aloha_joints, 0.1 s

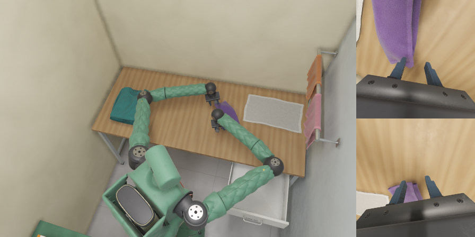R joints 87 17 -93 103 -99 91 -143, 698 116 946, 9 -8 -99, -75 65 -12, 49. L joints 74 51 -76 95 79 -84 92, 854 316 929, 12 -10 -99, -75 64 -15, 48. Torso joints 668. Base. Camera -103 -501 2698, 31 44 -84, 72 -69 -10
[1.295, 0.896, -1.321, 1.662, 1.386, -1.459, 1.608, 0.44, 1.522, 0.299, -1.625, 1.800, -1.736, 1.582, -2.488, 0.44, 0.668, 0.000, 0.000, 0.000]

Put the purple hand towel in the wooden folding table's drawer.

[1.318, 0.889, -1.322, 1.684, 1.405, -1.503, 1.637, 0.44, 1.522, 0.295, -1.630, 1.786, -1.744, 1.576, -2.510, 0.44, 0.668, 0.000, 0.000, 0.000]
